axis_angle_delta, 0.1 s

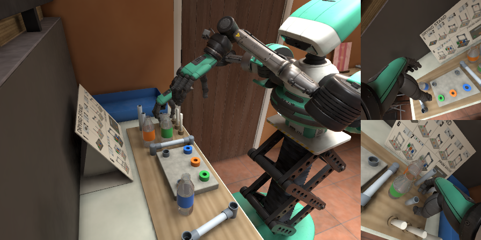R 523 -326 110, -1 0 -100, 100 -4 -1, 44, tips 15 18 125, 24 77 126, 6 77 125, -10 40 66, -21 39 59. L 535 -23 347, 0 0 -100, -100 0 0, 86, tips 15 4 124, 21 -97 126, 4 -97 125, -12 -98 122, -28 -98 105. Camera 811 553 639, -33 -79 -51, -92 38 1

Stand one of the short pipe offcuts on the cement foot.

right position: 0.1 0.3 -2.2; rotation: -0.42 -0.86 -0.29 0.1; gripper: 2.6; thumb: 0.0 0.9 0.0; index: 0.0 -1.2 0.0; middle: 0.0 -1.2 0.0; ring: -0.1 0.0 0.0; little: 0.0 0.0 0.0
left position: -1.6 4.8 -0.5; rotation: 0.04 0.07 -1.00 0.5; gripper: 6.8; thumb: 0.0 -0.9 0.0; index: 0.0 0.7 0.0; middle: 0.0 0.7 0.0; ring: 0.0 0.9 0.0; little: 0.1 0.4 0.2
